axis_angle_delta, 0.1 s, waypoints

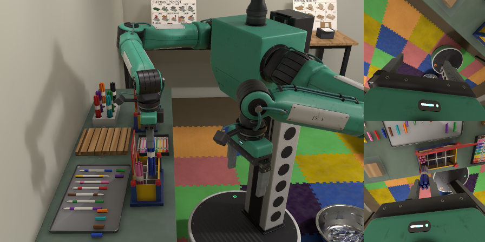R 543 151 246, 0 0 -100, -40 -92 0, 25. L 436 516 320, 0 0 -100, 0 -100 0, 110. Base. Camera 880 1067 850, -39 -79 -48, -90 44 0

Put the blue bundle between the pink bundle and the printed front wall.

right position: 0.1 -0.1 -2.5; rotation: 0.74 0.23 0.63 0.7; gripper: 0.0
left position: 0.0 0.0 0.0; rotation: 0.76 -0.65 0.08 0.1
base: 0.0 0.0 0.0
